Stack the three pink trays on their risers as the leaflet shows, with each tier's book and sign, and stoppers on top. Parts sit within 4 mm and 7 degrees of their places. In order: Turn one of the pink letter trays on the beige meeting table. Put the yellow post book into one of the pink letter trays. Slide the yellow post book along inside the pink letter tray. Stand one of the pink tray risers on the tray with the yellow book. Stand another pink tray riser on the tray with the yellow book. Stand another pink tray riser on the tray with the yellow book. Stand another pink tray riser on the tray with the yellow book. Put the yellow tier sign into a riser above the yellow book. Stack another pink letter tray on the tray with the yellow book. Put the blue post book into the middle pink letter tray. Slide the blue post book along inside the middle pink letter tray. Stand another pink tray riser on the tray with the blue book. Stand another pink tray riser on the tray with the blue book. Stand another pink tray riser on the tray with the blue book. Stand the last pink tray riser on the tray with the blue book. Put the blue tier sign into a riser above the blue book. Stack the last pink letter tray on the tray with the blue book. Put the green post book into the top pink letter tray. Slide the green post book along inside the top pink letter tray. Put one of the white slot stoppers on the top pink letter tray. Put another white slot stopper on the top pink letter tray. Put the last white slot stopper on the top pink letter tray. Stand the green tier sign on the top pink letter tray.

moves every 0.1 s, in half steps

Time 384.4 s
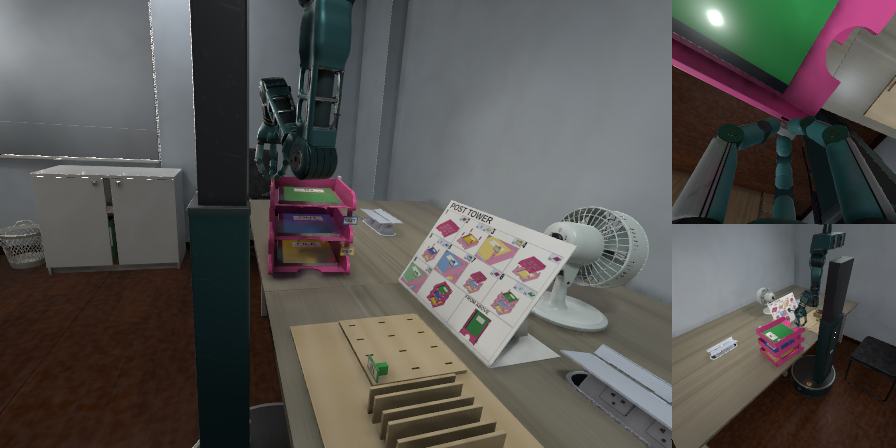C516 R456540511500600500516501401011t500486652i512507652m488507652e490520449

hold
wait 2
R500504500498500504500
R501508502499500506500
R501508502
R501508502
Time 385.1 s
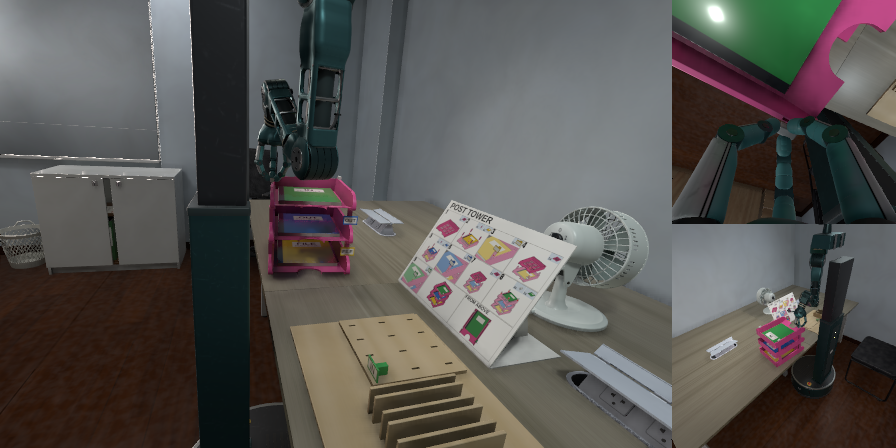C516 R456541512497600500516501401011t500486652i512507652m488507652e491520448

R500508500
R500510500
R500510500
R500510500
R500510500
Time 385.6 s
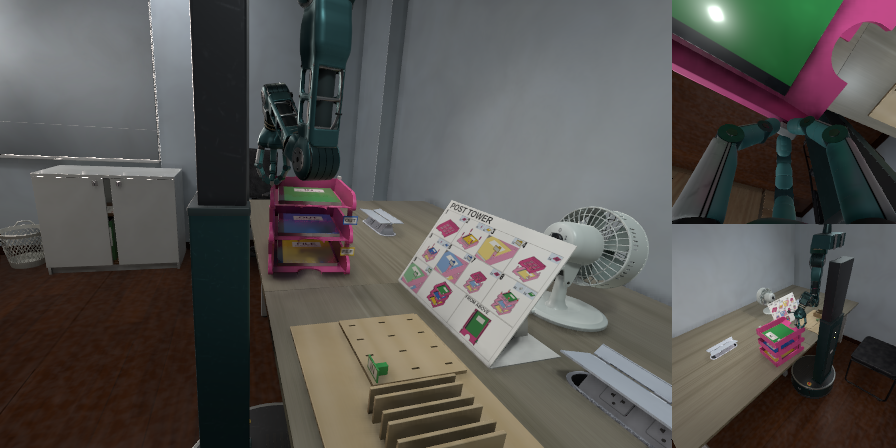C516 R456543512497600500516501401011t500486652i512507652m488507652e492520447

R500510500
R500510500
R500510500
hold
hold
